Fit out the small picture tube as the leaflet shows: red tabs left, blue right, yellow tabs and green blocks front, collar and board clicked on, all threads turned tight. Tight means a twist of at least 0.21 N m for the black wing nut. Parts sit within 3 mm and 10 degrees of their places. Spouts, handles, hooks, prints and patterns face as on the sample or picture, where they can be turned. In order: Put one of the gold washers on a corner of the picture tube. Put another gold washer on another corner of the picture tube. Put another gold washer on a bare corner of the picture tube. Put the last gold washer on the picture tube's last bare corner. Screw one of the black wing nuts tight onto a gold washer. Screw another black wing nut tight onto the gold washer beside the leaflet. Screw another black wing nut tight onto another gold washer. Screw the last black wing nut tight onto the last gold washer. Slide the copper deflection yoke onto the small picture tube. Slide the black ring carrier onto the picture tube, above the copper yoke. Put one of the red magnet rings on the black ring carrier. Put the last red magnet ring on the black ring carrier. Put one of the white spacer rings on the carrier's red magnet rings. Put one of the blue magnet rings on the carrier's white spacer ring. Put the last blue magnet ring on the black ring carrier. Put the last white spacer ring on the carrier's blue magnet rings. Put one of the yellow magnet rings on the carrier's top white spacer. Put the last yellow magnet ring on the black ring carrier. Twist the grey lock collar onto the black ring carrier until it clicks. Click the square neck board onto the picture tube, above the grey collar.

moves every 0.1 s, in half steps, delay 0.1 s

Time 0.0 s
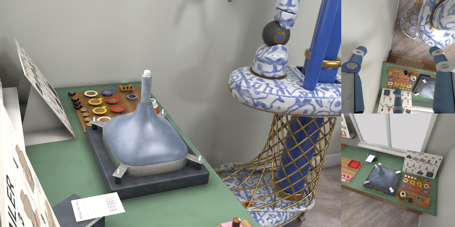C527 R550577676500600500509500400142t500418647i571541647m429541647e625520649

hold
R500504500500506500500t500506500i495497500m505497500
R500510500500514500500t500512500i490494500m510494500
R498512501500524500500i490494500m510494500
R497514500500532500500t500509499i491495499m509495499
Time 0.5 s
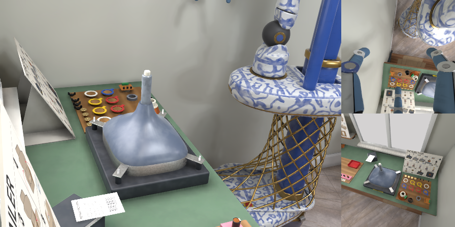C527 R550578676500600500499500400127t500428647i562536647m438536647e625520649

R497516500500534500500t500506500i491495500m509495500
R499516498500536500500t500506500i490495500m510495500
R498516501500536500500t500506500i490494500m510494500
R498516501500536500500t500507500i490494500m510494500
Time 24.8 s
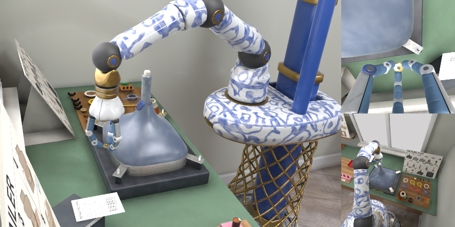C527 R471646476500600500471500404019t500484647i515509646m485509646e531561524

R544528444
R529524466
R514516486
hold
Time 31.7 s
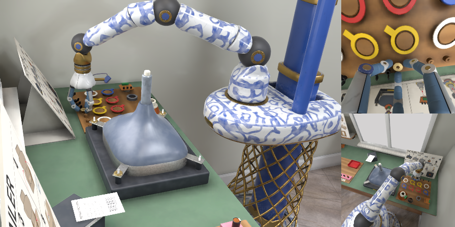C527 R430672585500600500472500404024t500480647i517510647m483510647e502574575

Rt500506500i495497500m505497500
Rt500501500i495497500m501500500
R500498500t500503498i495497497m505497497
R502488499t500505497i493496496m507496496
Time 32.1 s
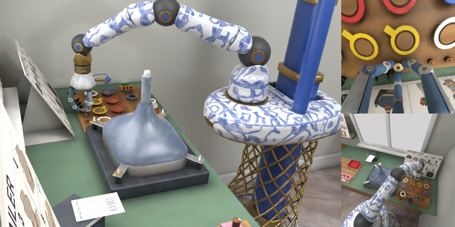C527 R430672585500600500472500404020t500481647i515509648m484509648e502574575

R504476499t500504498i496498497m506497497e507484492
R514462499e514468489
R529454497m505498498
R553444493
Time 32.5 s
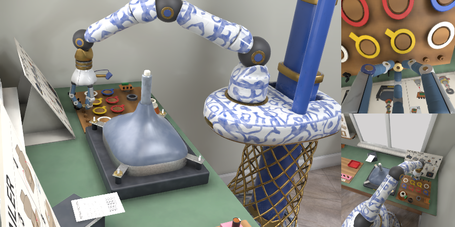C527 R433666584500600500472500404019t500482647i515509647m485508647e505567574

R575442488
R593448484i495497497
R600456481t500504498i494496497m506498497
R604464475m506497497
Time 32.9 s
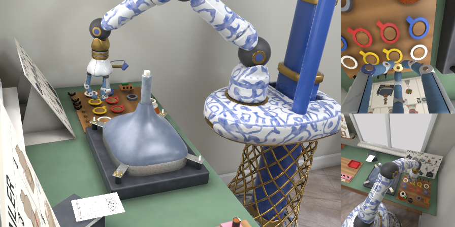C527 R452655581499600500472499404019t500482647i515509647m485508647e518548571

R605468471
R603472468
R603474465
R602478461
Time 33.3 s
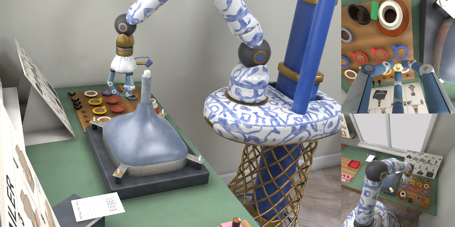C527 R474649574499600500472499404019t500482646i515508647m485508646e535534569

R603482455500502497500
R599484451
R598486446
R594488442
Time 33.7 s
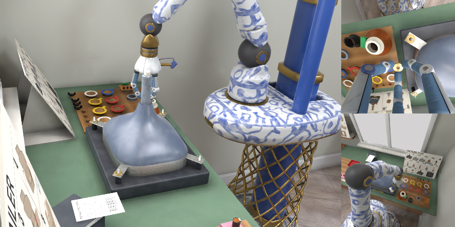C527 R495646564499600500471500404019t500482646i515508647m485508646e552525568

R593488437
R590490430
R585494427
R580496420
